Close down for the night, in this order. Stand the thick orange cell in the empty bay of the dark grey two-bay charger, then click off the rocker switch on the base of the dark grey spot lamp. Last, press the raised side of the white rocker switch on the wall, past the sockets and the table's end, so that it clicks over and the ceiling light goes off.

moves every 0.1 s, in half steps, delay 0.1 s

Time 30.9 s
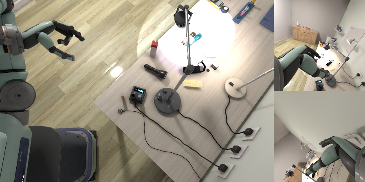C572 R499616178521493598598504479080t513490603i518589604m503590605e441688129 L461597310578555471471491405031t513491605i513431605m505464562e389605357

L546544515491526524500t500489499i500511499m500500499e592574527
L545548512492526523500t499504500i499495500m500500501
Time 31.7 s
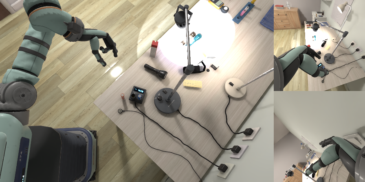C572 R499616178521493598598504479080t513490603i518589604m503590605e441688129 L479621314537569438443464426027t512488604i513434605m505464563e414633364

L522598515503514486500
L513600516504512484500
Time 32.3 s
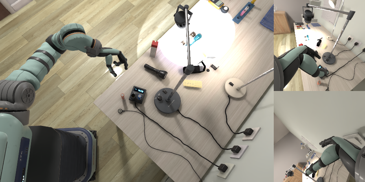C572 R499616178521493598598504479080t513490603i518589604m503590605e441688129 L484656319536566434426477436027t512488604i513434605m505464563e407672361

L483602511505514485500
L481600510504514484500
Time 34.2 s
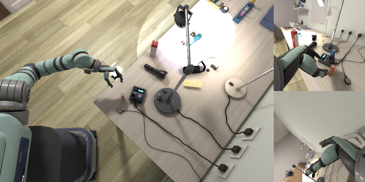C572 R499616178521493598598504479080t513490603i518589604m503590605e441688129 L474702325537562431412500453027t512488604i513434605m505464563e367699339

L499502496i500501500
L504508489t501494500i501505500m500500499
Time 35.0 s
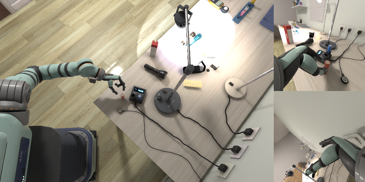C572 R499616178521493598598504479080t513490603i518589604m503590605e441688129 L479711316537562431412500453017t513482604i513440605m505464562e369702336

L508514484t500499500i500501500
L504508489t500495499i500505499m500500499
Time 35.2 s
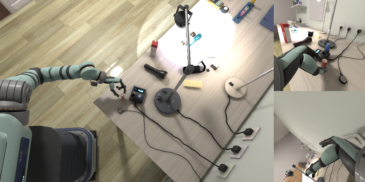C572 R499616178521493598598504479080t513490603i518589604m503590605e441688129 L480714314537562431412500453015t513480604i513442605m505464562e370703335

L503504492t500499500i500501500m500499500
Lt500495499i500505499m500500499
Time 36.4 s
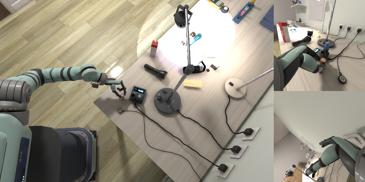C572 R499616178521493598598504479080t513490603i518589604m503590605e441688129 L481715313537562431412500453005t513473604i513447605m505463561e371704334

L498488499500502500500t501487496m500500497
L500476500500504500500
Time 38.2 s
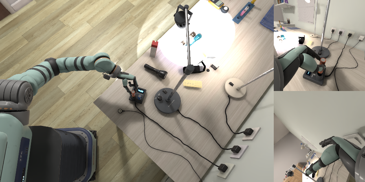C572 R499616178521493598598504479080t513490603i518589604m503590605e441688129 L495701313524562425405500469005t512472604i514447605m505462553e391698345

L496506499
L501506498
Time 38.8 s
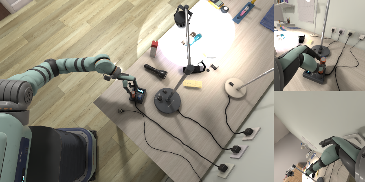C572 R498616178521493598598504479080t513490603i518589604m503590605e441688129 L495704312524562425405500469005t514472604i514447605m505462553e391699344

hold
hold
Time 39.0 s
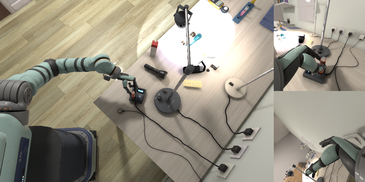C572 R499616178521493598598504479080t513490603i518589604m503590605e441688129 L495703312524562425405500469005t514472604i514447605m505462553e391699345

hold
hold
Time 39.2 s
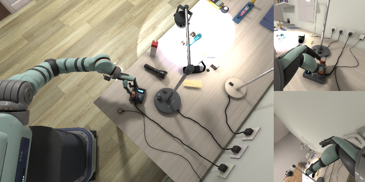C572 R499616178521493598598504479080t513490603i518589604m503590605e441688129 L495703312524562425405500469005t514472604i514447605m505462553e391699345

hold
L500496500
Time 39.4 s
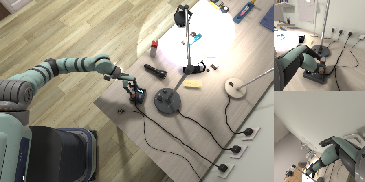C572 R499616178521493598598504479080t513490603i518589604m503590605e441688129 L495703312524562425405500469005t514472604i514447605m505462553e391699345

L500492500
L501486498
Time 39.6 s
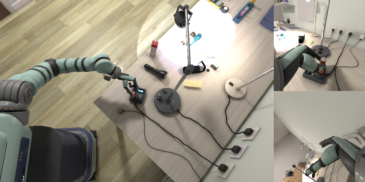C572 R499616178521493598598504479080t513490603i518589604m503590605e441688129 L495703312524562425405500469005t514472604i514447605m505462553e391699345

L501482498
L500482500
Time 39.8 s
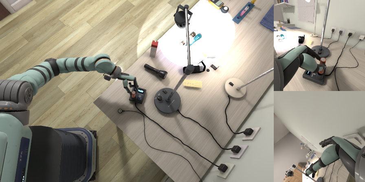C572 R499616178521493598598504479080t513490603i518589604m503590605e441688129 L495702312524562425405500469005t514472604i514447605m505462553e392698345

Lt500488496
hold
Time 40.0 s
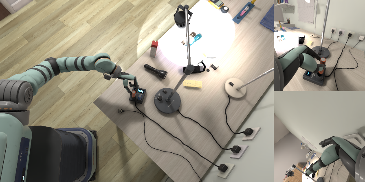C572 R499616178521493598598504479080t513490603i518589604m503590605e441688129 L496701312524562425405500469005t514472604i514447605m505462553e392698346

hold
L496498499
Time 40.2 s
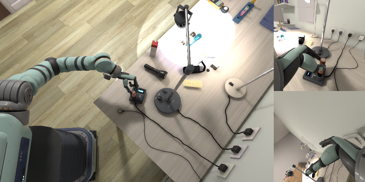C572 R499616178521493598598504479080t513490603i518589604m503590605e441688129 L496701312524562425405500469005t513472604i514447605m505462553e392697346

L494502500
L493504502
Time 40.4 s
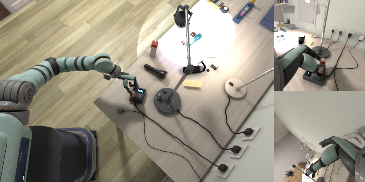C572 R499616178521493598598504479080t513490603i518589604m503590605e441688129 L495701312524562425405500469005t513472604i514447605m505462553e392698346

L495506502
L497506501
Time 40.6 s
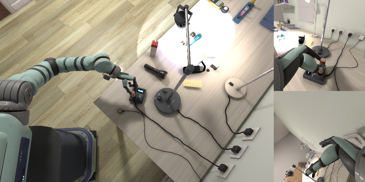C572 R499616178521493598598504479080t513490603i518589604m503590605e441688129 L495702313524562425405500469005t513472604i514447605m505462553e391698345

L501506498
L503508499
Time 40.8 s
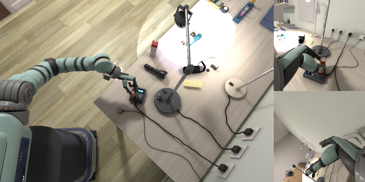C572 R499616178521493598598504479080t513490603i518589604m503590605e441688129 L495703312524562425405500469005t513472604i514447605m505462553e391698345

L500508500
L498506499501500498500
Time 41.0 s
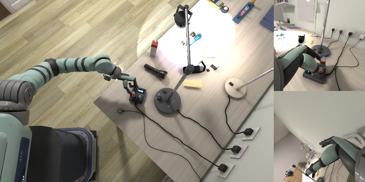C572 R499616178521493598598504479080t513490603i518589604m503590605e441688129 L495704312524562425405500469005t513472604i514447605m505462553e391698345

L496508501
L496508501501500498500e497498503
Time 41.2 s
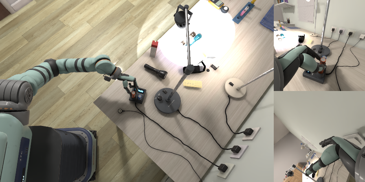C572 R499616178521493598598504479080t513490603i518589604m503590605e441688129 L495706313525562425405501469005t513472604i514447605m505462553e390699344

L496508499501500496500e496496505
L496508499e497498501
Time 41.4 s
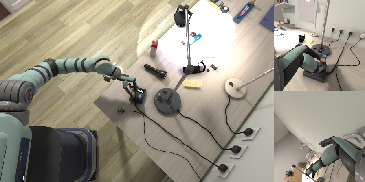C572 R499616178521493598598504479080t513490603i518589604m503590605e441688129 L495707313525562426405502469005t513472604i514447605m505462553e390699345

L498506499501500498500
L498506499501500498500
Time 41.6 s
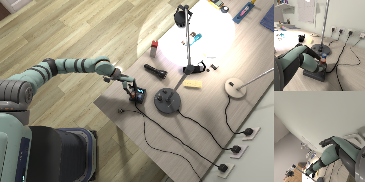C572 R499616178521493598598504479080t513490603i518589604m503590605e441688129 L495708312526562426405503469005t513472604i514447605m505462553e389698345

L498508499
L498508499
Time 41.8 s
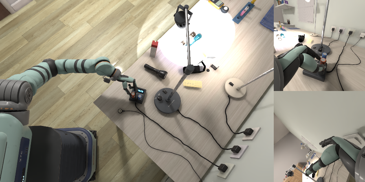C572 R499616178521493598598504479080t513490603i518589604m503590605e441688129 L495709312526562426405503469005t513472604i514447605m505462553e389699344

L498506499
L498496499
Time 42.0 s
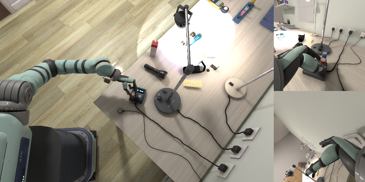C572 R499616178521493598598504479080t513490603i518589604m503590605e441688129 L495710312526562426405503469005t513472604i514447605m505462553e389699344

hold
hold
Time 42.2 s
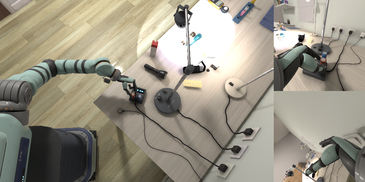C572 R499616178521493598598504479080t513490603i518589604m503590605e441688129 L495710312526562426405503469005t513472604i514447605m505462553e389699344

hold
hold
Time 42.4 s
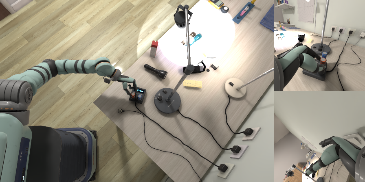C572 R499616178521493598598504479080t513490603i518589604m503590605e441688129 L495710312526562426405503469005t513472604i514447605m505462553e389699344

hold
Lt501491497i501510497
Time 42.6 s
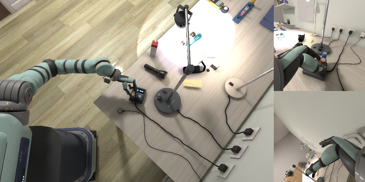C572 R499616178521493598598504479080t513490603i518589604m503590605e441688129 L495710312526562426405503469005t513472604i514447605m505462553e389699344

Lt500496499i500504499
Lt500501500i500499500
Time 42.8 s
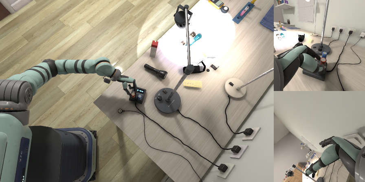C572 R499616178521493598598504479080t513490603i518589604m503590605e441688129 L495710312526562426405503469005t513472604i514447605m505462553e389699344

Lt500501500i500499500
Lt500502500i500499500
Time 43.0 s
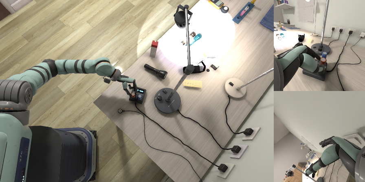C572 R499616178521493598598504479080t513490603i518589604m503590605e441688129 L495710312526562426405503469007t513474604i513445606m505462553e389699344

Lt500502500i500498500
Lt500503500i500497500
hold
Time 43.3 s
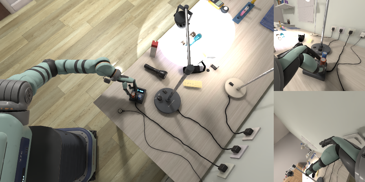C572 R499616178521493598598504479080t513490603i518589604m503590605e441688129 L495710312526562426405503469009t513475604i513444606m505462553e389699344

Lt500503500i500499500m500501503
Lt500503500m500501506
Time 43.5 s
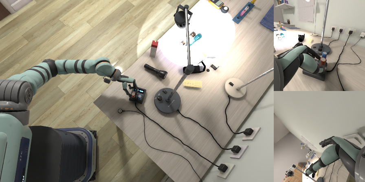C572 R499616178521493598598504479080t513490603i518589604m503590605e441688129 L495710312526562426405503469011t513476604i513442606m505462553e389699344

L497496501m500501506
L497488503m500500505
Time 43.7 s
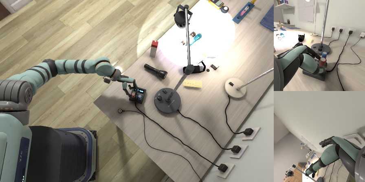C572 R499616178521493598598504479080t513490603i518589604m503590605e441688129 L495710312526562426405503469013t513478604i513442606m505464557e389699344

L495478507i499500500m500500504
L496464516m500500502
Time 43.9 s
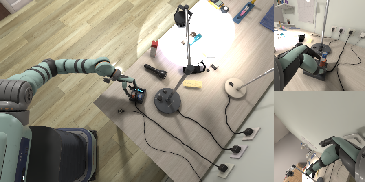C572 R499616178521493598598504479080t513490603i518589604m503590605e441688129 L495709313526562426405503469013t513479604i513442606m505464560e389699345

L500452523m500500501
L529466526504498501500m500500501
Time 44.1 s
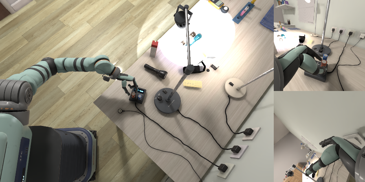C572 R499616178521493598598504479080t513490603i518589604m503590605e441688129 L494704315526562426405503469014t513479604i513442606m505464562e389695348

L562490527506496502500e566490507
L583506528508494503500e582494496
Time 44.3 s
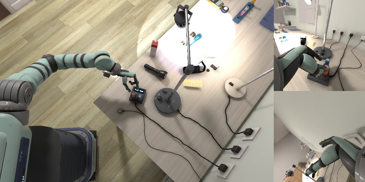C572 R498616178521493598598504479080t513490603i518589604m503590605e441688129 L499702318526563427405503469014t513479604i513442606m506464562e396694349

L593514525509492503500e591492491
L596516522509492503500e593488485
